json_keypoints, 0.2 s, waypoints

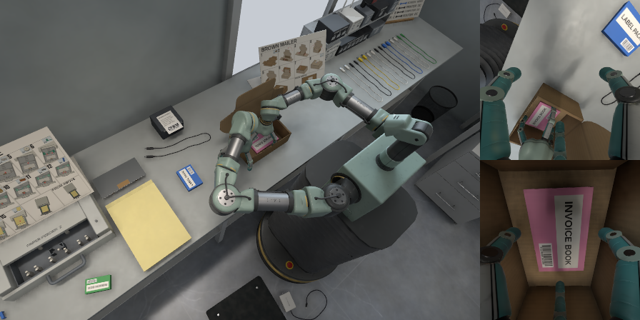R 485 103 38, 0 0 -100, -86 51 0, 132, tips 0 -75 147, 64 37 147, -64 37 147. L 425 307 158, 0 0 -100, 43 90 0, 133, tips 0 75 147, 65 -37 147, -64 -37 147. Base. Camera 37 757 1190, 31 -38 -87, -61 -78 12
{"right": {"points": [484.3, 103.1, 158.2, 550.1, 64.4, 38.5, 419.4, 141.5, 37.9], "thumb": [0.0, -74.7, 146.9], "index": [63.7, 36.6, 146.7], "middle": [-63.6, 36.9, 147.0]}, "left": {"points": [425.3, 307.2, 277.9, 457.7, 376.0, 157.6, 391.9, 237.6, 158.3], "thumb": [0.0, 75.0, 147.1], "index": [64.6, -37.1, 147.1], "middle": [-64.3, -37.3, 147.0]}, "base": [0.0, 0.0, 0.000]}

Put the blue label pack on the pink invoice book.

{"right": {"points": [471.2, 64.5, 261.2, 533.6, 50.8, 141.1, 411.4, 89.1, 141.6], "thumb": [0.0, -61.7, 146.9], "index": [53.7, 30.6, 146.7], "middle": [-54.6, 30.9, 147.0]}, "left": {"points": [483.2, 414.0, 235.9, 477.7, 479.2, 115.8, 488.9, 348.4, 116.0], "thumb": [0.0, 68.1, 148.0], "index": [50.2, -29.5, 147.9], "middle": [-49.8, -28.7, 147.8]}, "base": [-0.3, 0.2, -0.001]}
